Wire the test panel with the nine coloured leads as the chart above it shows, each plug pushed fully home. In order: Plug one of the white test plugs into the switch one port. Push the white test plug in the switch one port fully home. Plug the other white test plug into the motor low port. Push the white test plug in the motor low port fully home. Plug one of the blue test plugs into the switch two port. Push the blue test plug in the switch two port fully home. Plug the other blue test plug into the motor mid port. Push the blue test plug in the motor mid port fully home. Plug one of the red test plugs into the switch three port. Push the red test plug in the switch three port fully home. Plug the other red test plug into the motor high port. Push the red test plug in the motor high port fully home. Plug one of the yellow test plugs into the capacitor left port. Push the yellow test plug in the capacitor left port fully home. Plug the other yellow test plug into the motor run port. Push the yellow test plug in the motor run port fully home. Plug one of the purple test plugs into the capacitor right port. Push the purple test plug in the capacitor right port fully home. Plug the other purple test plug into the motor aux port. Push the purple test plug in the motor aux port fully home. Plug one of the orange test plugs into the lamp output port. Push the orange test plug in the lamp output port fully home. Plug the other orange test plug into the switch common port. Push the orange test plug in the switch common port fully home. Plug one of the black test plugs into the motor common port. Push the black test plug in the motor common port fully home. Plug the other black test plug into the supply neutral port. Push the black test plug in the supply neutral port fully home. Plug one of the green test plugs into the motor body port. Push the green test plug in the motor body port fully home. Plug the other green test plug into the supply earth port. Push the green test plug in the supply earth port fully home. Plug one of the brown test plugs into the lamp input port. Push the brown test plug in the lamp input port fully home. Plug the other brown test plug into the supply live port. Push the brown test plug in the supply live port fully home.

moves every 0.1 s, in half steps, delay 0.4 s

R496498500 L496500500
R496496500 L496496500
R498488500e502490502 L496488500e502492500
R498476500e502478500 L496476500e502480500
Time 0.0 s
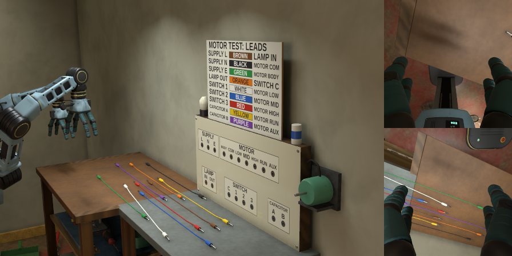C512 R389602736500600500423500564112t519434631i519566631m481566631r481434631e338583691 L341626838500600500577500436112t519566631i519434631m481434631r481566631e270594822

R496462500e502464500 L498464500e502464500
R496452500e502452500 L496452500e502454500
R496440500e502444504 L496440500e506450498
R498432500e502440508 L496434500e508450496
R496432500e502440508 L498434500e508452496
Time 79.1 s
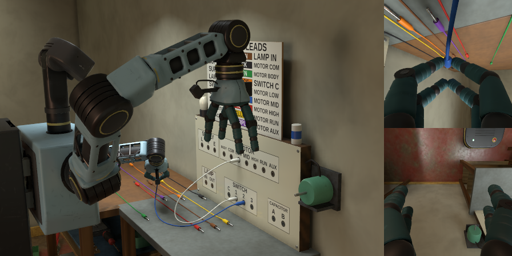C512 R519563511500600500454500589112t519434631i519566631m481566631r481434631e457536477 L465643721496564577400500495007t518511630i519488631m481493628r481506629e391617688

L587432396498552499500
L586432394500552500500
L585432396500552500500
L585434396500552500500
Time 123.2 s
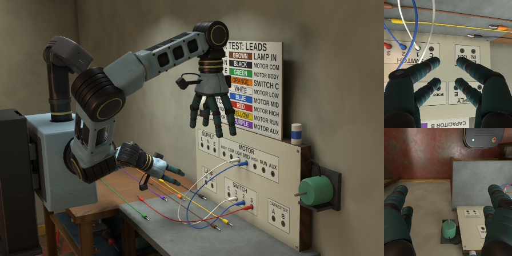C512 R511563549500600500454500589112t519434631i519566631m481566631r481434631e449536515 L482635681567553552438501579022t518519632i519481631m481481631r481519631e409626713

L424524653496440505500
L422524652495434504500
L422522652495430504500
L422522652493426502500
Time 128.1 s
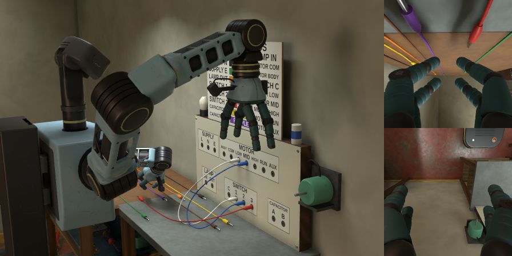C512 R529563516500600500454500589112t519434631i519566631m481566631r481434631e466536481 L453657736467565569410500457022t518519632i519481631m481481631r481519631e395616694

L412508513
L435524513
L462530511
L480526507
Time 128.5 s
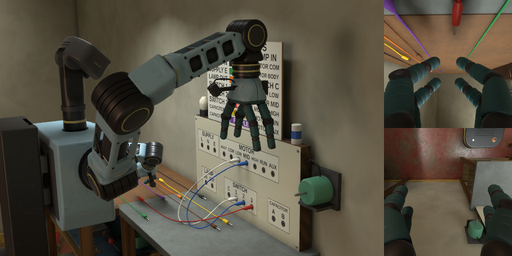C512 R529563516500600500454500589112t519434631i519566631m481566631r481434631e466536481 L443652736467564569410500457022t518519632i519481631m481481631r481519631e385608696

L491516506500498500500
hold
hold
hold
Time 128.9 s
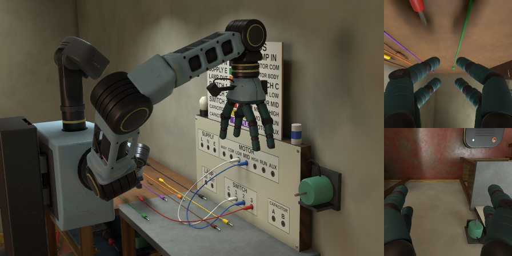C512 R529563516500600500454500589112t519434631i519566631m481566631r481434631e467536481 L431655738467564569410500456022t518519632i519481631m481481631r481519631e376598696

hold
B501496500
B506484500
B511470500
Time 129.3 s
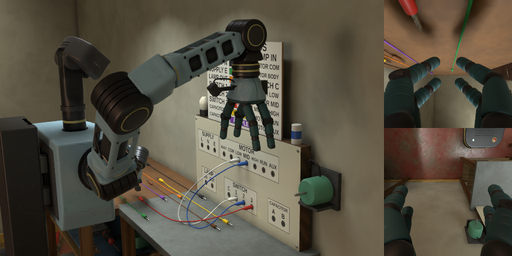C512 R529563516500600500454500589112t519434631i519566631m481566631r481434631e466536481 L430657739466564569410500456022t518519632i519481631m481481631r481519631e376599696

B515459500
B516454500
B515458500
B511469500
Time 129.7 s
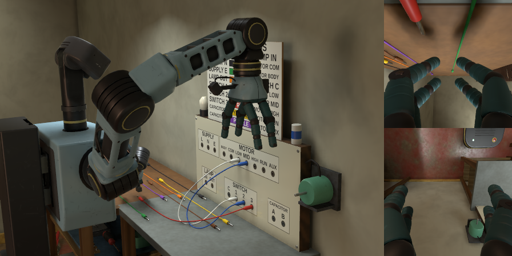C512 R530562514500600499454501589112t519434631i519566631m481566631r481434631e469536479 L432658737466565568410500456022t518519632i519481631m481481631r481519631e378599694

B505485500
L488506509
hold
hold
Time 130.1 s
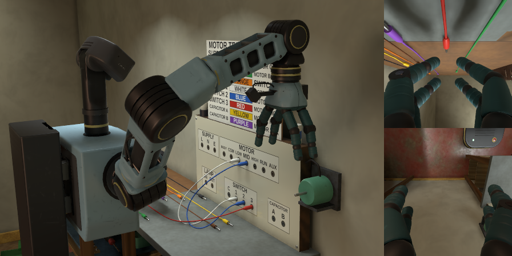C512 R548564498499600500454499589112t519434631i519566631m481566631r481434631e483536466 L449656722466564569410500456022t518519632i519481631m481481631r481519631e392599681

hold
hold
hold
hold
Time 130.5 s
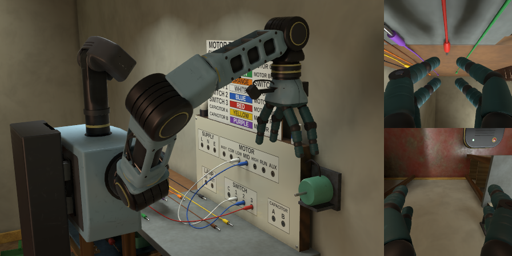C512 R547562499500600500454500589112t519434631i519566631m481566631r481434631e485536464 L448657722466565568410500455022t518519632i519481631m481481631r481519631e395598678

hold
hold
hold
hold
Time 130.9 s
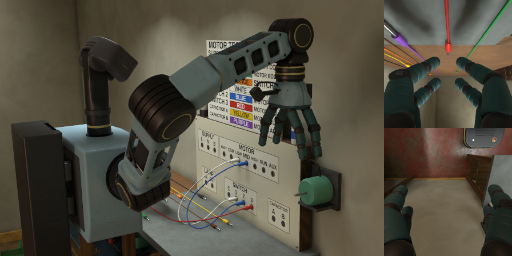C512 R548563497500600500454500589112t519434631i519566631m481566631r481434631e486536464 L449657721466564569410500456022t518519632i519481631m481481631r481519631e395599678

hold
L495506506
L491516516
L485530526
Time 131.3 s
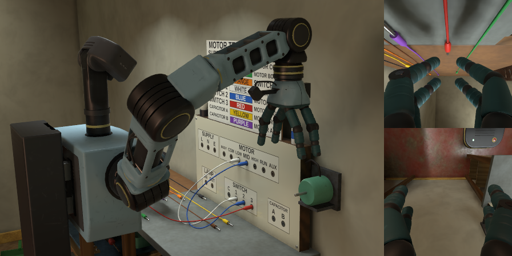C512 R548563498500600500454500589112t519434631i519566631m481566631r481434631e486536464 L449657721466564569410500456022t518519632i519481631m481481631r481519631e395599678

L482540534
L484542531
L489538522t500498500i500501500m500501500r500499500
L494530511t500495498i500506498m500506498r500494498
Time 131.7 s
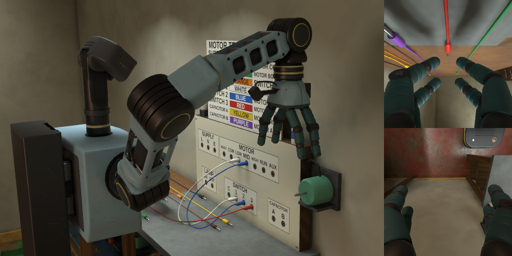C512 R548563498500600500454500589112t519434631i519566631m481566631r481434631e486536464 L448658723466564569410500455022t518519632i519481631m481481631r481519631e395599678

L495522504t500497500i500503500m500503500r500496500
Lt500496499i500505499m500505499r500494499
Lt500501501i500498501m500499501r500501501
Lt500497499i500505499m500504499r500496499
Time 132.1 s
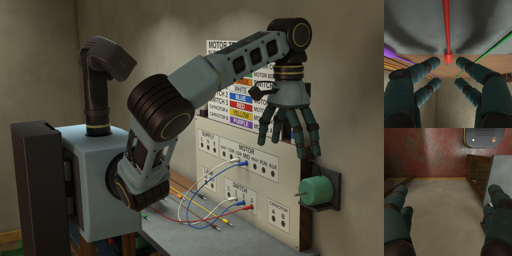C512 R548563498500600500454500589112t519434631i519566631m481566631r481434631e486536464 L446665728466564569411500455021t518518632i519481631m481481631r481519631e395601677

Lt500494498i500510497m500509497r500491497
Lt500491497i500514495m500514495r500487495
Lt500492497i500514495r500489495
L497498498m500508497r500492497
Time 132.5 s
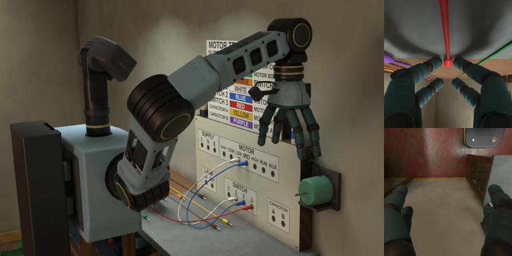C512 R548563497500600500454500589112t519434631i519566631m481566631r481434631e486536464 L446667728466564569410500455015t518515631i519484631m481485631r481514631e395602677

L497490498i500513495
L497478500
L499466502t500494498i500510496m500504498r500495498
L498460499t500497500i500506499m500501500r500499500
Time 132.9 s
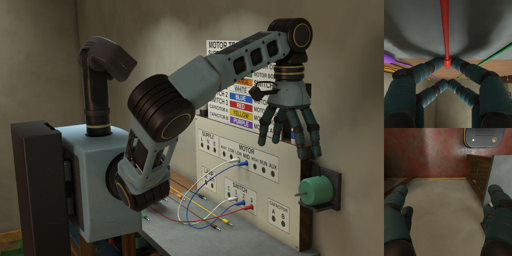C512 R548563498500600500454500589112t519434631i519566631m481566631r481434631e486536464 L446667728466564569410501456008t518511629i519487630m481494628r481506628e395602677

L500458497t500498500i500504500m500499501r500501501
L498464499i500505499r500501500
L498472499
Lt500496499i500506498m500502500r500499500
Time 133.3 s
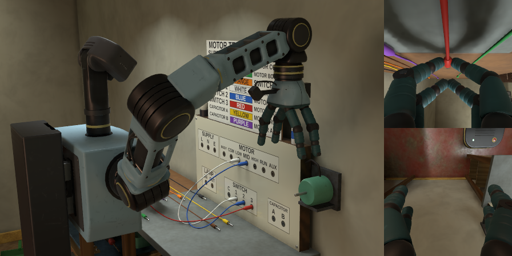C512 R548563498500600500454500589112t519434631i519566631m481566631r481434631e486536464 L446664728466564569410500456007t518511630i519488630m481494628r481506628e395600677

hold
hold
hold
L507488490500508500500
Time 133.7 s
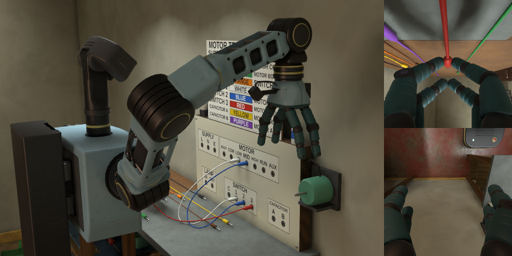C512 R548563498500600500454500589112t519434631i519566631m481566631r481434631e486536464 L446658728466564569410500456008t518512630i519487631m481492629r481508629e394597678

L520474480500516500500
L542450461500530500500
L560428445500542500500
L575412431500552500500i500507498m500502499r500497499
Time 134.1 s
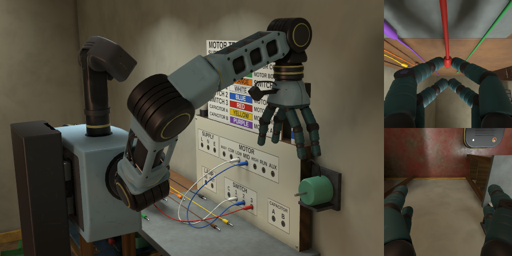C512 R548563498500600500454500589112t519434631i519566631m481566631r481434631e486536464 L446657728466564569410500456008t518511631i519487631m481493630r481507630e394596678

L585404424500558500500t500495498i500509497m500503498r500496498
L589402419500560500500t500494497i500510496m500505497r500495497
L593402417500560500500t500493497i500511495m500506497r500494497
L594404416500560500500t500492497i500513495m500507497r500493497
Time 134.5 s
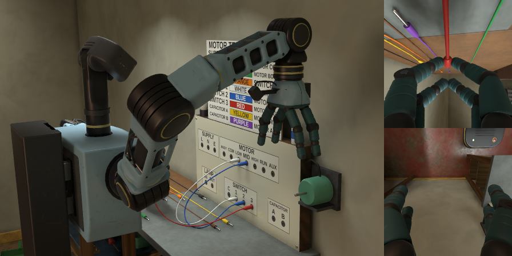C512 R548563498500600500454500589112t519434631i519566631m481566631r481434631e486536464 L453649722479564574404500472008t518511631i519487631m481493630r481507630e392592678

L597408415500560500500t500491497i500514494m500508496r500492496
L598410414500558500500
L599412412500556500500
L601414411501554498500
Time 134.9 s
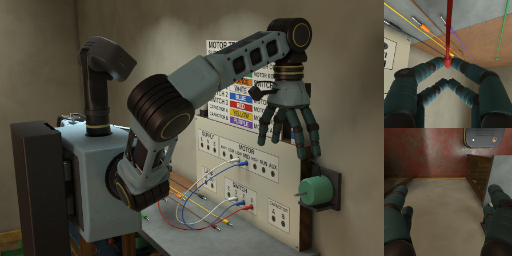C512 R548563498500600500454500589112t519434631i519566631m481566631r481434631e486536464 L469633709504565576400500506007t518511630i519488631m481494629r481506629e392587678

L601418406501554498500
L599422402501552498500
L599428397501552498500
L595442389501552498500
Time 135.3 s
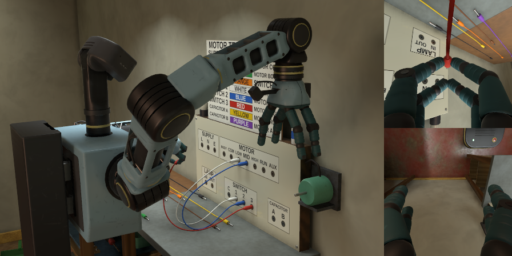C512 R548563498500600500454500589112t519434631i519566631m481566631r481434631e486536464 L486619695528565571407499537007t518511631i519488631m481494629r481506628e398596679

L591462381501550498500
L587488375500548500500
L584512373500546500500
L581530381498542499500
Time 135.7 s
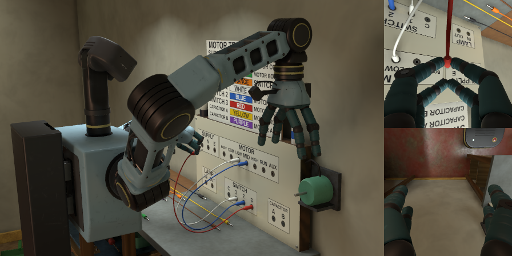C512 R548563498500600500454500589112t519434631i519566631m481566631r481434631e486536464 L503606679547565559422500562007t518511631i519488631m481494629r481506628e416606680

L577542392498536499500
L569544422498526499500
L561542453498518499500
L554532486
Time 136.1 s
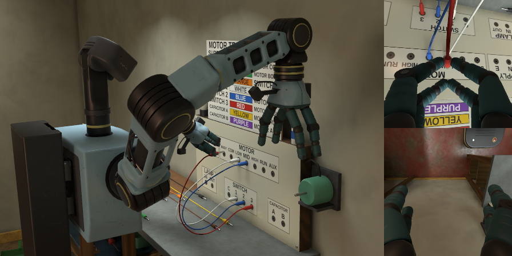C512 R548563498500600500454500589112t519434631i519566631m481566631r481434631e486536463 L518605658561565545441499581007t518511631i519488631m481494629r481506628e434609676

L546524505
L535514514
L525508514
L514504508
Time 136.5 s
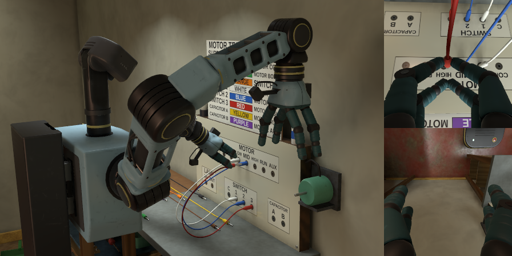C512 R548563497500600500454500589112t519434631i519566631m481566631r481434631e486536463 L530612646567565536453500588007t518511631i519488631m481494629r481506628e444613671

L505502504t500495497i500510496m500503498r500496498
Lt500497499i500506498m500499500r500500501
hold
Lm500501500
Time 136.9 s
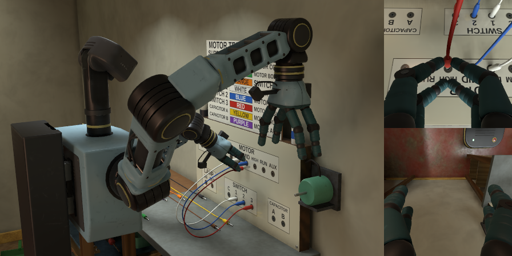C512 R548563498500600500454500589112t519434631i519566631m481566631r481434631e486536463 L537614647567565535454500589007t518511631i519488631m481494629r481506628e446614670

Lr500499499
hold
hold
L496498502
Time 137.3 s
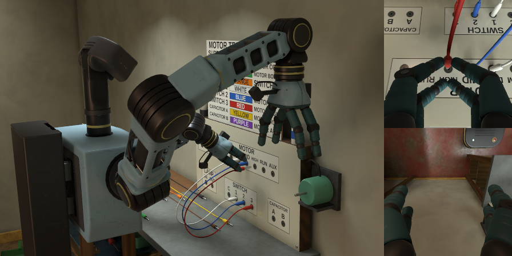C512 R548563498500600500454500589112t519434631i519566631m481566631r481434631e486536463 L537614648567565535454500589008t518512631i519488631m481492629r481507630e446614669

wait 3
L506500505499498502500
L514500508498498506500
L519500512
L519498512
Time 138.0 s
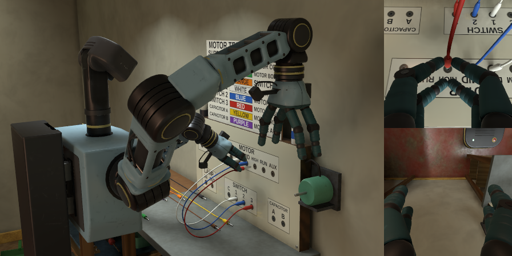C512 R548563498500600500454500589112t519434631i519566631m481566631r481434631e486536463 L537614648567565535454500589008t518512631i519488631m481493629r481507629e446614670

L519498512500498500500
L517498511
L511498508503498492500
L506498505505500486500t500497499i500504499
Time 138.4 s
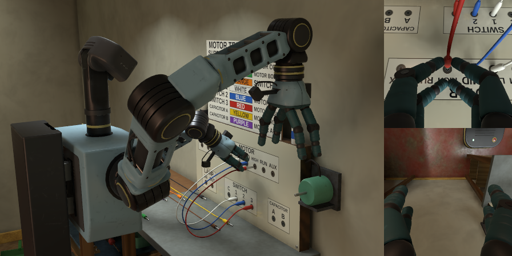C512 R548563498500600500454500589112t519434631i519566631m481566631r481434631e486536463 L540615649565567534454500589008t518512631i519488631m481493629r481507629e448613669

Lt500499500i500501500m500501500r500499500
L499500502503500492500t500501500i500499500m500499500r500501500
L499500502502500497500t500503500i500497500m500497500r500503500
Lt500505500i500495500m500494500r500506500
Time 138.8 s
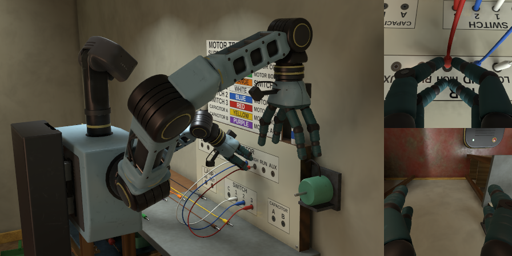C512 R548563498500600500454500589112t519434631i519566631m481566631r481434631e486536463 L543614651566566536453500588008t518512631i519487631m481493629r481507629e449613668

Lt500506500i500494500m500492501r500508501
Li500496500m500492502r500508502
hold
Lm500496501r500504501
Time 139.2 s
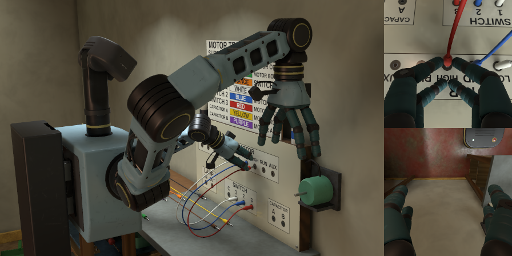C512 R548563498500600500454500589112t519434631i519566631m481566631r481434631e486536463 L543614651569562537453500588012t518514631i519485631m481491629r481509629e448614669

hold
L497500500501500498500r500502500
L494500498504500491500m500499500
L491502496509502482500
